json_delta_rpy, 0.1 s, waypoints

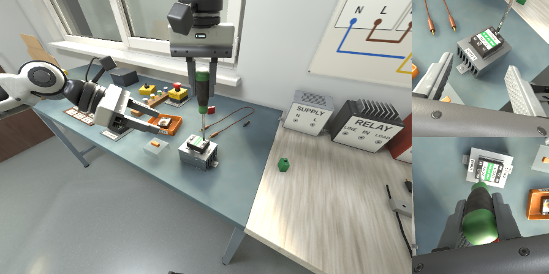R 442 51 251, 0 0 -100, -4 100 0, 29. L 430 182 164, 28 -76 -59, -94 -35 0, 64. Base. Head 6 42. Camera 123 9 398, 74 8 -67, 11 -99 0

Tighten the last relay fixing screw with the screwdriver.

{"right": {"position": {"x": -0.4, "y": -1.4, "z": -0.8}, "rotation": {"roll": 0.0, "pitch": 0.0, "yaw": 42.0}, "grip": 0.17}, "left": {"position": {"x": 0.2, "y": 0.7, "z": -0.6}, "rotation": {"roll": 0.0, "pitch": 0.0, "yaw": -0.5}}, "base": {"forward": -0.3, "left": -0.1, "turn_left": 0.0}, "head": {"pan": 0.4, "tilt": -0.2}}
